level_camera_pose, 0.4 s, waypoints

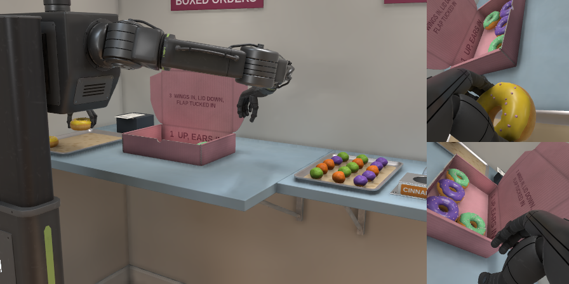R 108 258 1521, -10 98 14, -61 -17 78, 34, tips 13 16 104, 18 63 106, 3 63 105, -11 63 102, -23 65 92. L -474 319 1695, -1 100 0, -100 -1 -10, 64, tips 13 1 105, 18 -76 105, 4 -76 105, -11 -72 102, -23 -73 91. Base. Camera 1262, 0 22 98, 100 0 0
R527564630490598514439483578034t500500500i500500500m500500500r500500500l500500500 L381580674499600500400499490064t500500500i500500500m500500500r500500500l500500500 B500500500

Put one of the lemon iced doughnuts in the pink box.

R527565630489598514439483578034t500499500i499501500r500499500 L409576677500600500400500491049t500495501i500502500m500501500r500502500
